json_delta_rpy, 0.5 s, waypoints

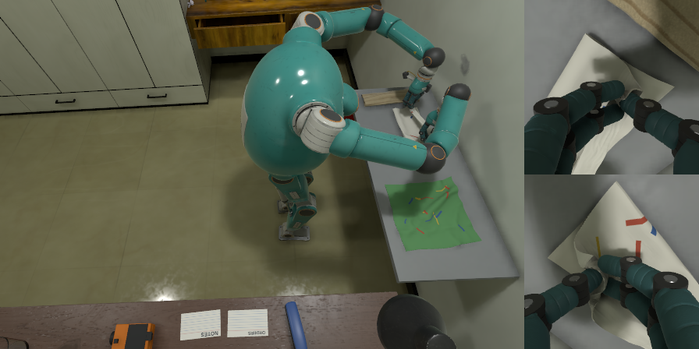R 504 -50 884, -1 -1 -100, -83 56 1, 0, tips 0 -16 144, 12 -3 144, -12 -3 145. L 487 137 886, 0 -2 -100, 82 57 -1, 0, tips 0 16 143, 12 2 144, -12 4 144. Base. Camera -124 -782 1840, -3 53 -85, 100 -2 -5

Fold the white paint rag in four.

{"right": {"position": {"x": 23.7, "y": 1.8, "z": -20.5}, "rotation": {"roll": 0.0, "pitch": -0.2, "yaw": -9.2}, "thumb": {"thumb_x": 0.0, "thumb_y": 16.6, "thumb_z": -7.4}, "index": {"index_x": 0.0, "index_y": -9.1, "index_z": -5.5}, "middle": {"middle_x": 0.0, "middle_y": -13.1, "middle_z": -7.7}}, "left": {"position": {"x": 23.5, "y": 0.2, "z": -22.2}, "rotation": {"roll": 0.0, "pitch": 0.2, "yaw": 9.6}, "thumb": {"thumb_x": 0.0, "thumb_y": -15.6, "thumb_z": -6.9}, "index": {"index_x": 0.0, "index_y": 9.4, "index_z": -5.5}, "middle": {"middle_x": 0.0, "middle_y": 11.0, "middle_z": -6.3}}}
